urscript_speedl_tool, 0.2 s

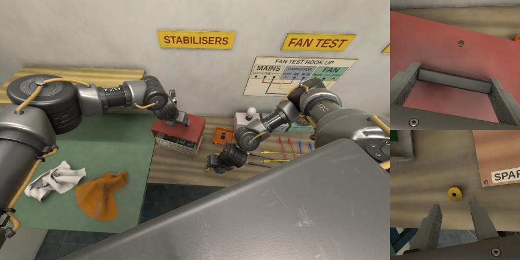R 78 733 265, -34 93 11, 94 35 -5, 37. L -80 591 444, 13 91 40, 95 0 -32, 90. Base. Head -22 56. Camera 793, 0 83 55, 100 0 0

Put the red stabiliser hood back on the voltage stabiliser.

speedl(in_tool([0.006, -0.019, 0.052, -0.62, -0.16, -0.01]), a=5) # right
rq_move(167) # right
speedl(in_tool([-0.045, 0.001, 0.092, 0.00, 0.00, 0.00]), a=5) # left
rq_move(70) # left
set_base([0.000, 0.000, 0.00])
set_head([0.00, 0.00])
